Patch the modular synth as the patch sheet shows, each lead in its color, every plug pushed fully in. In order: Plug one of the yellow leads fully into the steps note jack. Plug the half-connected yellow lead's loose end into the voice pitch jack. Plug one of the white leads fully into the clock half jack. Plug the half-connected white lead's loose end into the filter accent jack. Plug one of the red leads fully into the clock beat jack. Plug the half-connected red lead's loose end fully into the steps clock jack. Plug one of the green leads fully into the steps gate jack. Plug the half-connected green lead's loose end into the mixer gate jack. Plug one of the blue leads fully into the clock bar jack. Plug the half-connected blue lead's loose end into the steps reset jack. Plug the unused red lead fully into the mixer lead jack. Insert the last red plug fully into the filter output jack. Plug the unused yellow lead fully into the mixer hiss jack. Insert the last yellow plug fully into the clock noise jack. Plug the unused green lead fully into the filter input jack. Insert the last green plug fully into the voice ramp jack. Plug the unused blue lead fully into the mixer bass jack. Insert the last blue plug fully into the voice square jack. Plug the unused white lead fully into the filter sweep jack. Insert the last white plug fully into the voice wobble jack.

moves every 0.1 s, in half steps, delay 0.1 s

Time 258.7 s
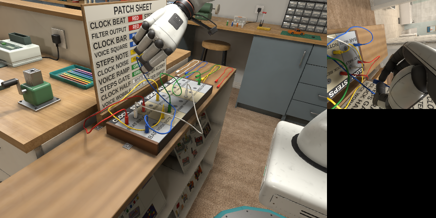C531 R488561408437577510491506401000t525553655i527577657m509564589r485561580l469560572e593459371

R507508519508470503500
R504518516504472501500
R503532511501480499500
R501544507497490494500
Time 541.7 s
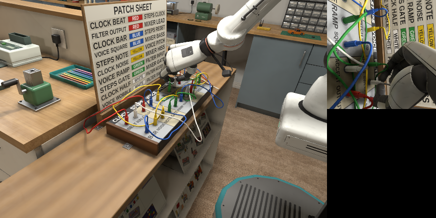C531 R517589455489580559402500482000t524550655i526578657m509562605r486557594l469556584e623458412

Ri501496498r500501496
Rm500500497l500500498
hold
hold
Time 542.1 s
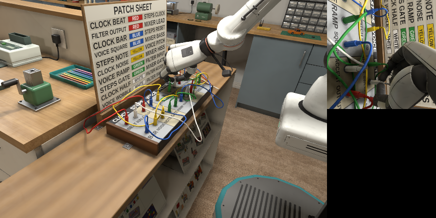C531 R517589455489580559402500482000t524552655i526578657m509562601r486558590l470556581e623458412

R504502501
hold
R503506503
R503510503
R501512501
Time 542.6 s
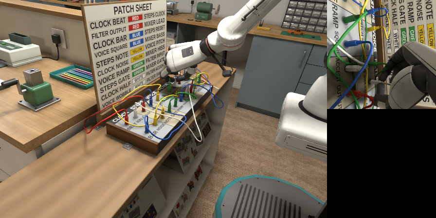C531 R517590456489580559402500482000t524552654i526578657m509562601r486558590l470556581e623458412

R503516500
R504518502
R503520503t502505499i500495498m500500499r500500498l501501499
R503518503
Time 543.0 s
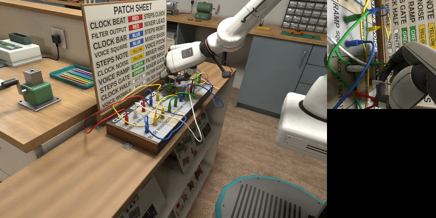C531 R517591456489580559402499482000t522552653i527578656m509562601r486558590l470556581e622458412

Rt504506499i501494497m500500498l500501498
hold
Rt504507499i501493497m500500497r499501498
hold
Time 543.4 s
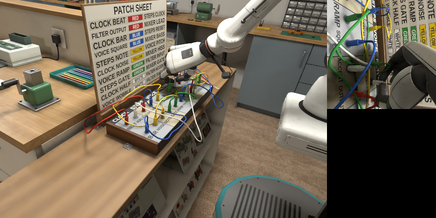C531 R517591456489580559402499482000t521553652i526578656m509562599r486558588l469557579e622458412

R504508501t504504500i501497498m500500501r500500501l501499501
R504504501t503498501i499504500m500499504r500500503l500500502
R503504503t503494502i499509501m500498506r500501505
Rt503493502i499509501m500499505r500500503l500500502
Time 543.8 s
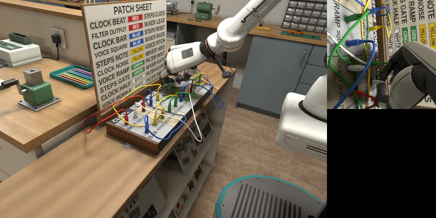C531 R518591456489580559402500482000t523552653i526580656m509561600r486558589l469557580e622458412

Rt501494502i499508501r500500503l500500502
Rt500498501i499503500m500501503r500499502l500500502
Ri499500500m499502503r500499502l501500502
Ri500499500m499502503
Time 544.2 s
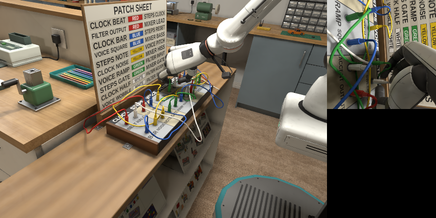C531 R518591456489580559402500482008t524545655i525589657m509561604r486558593l469557583e622458412

Rm499502503l501499501
hold
Rl500499501
hold
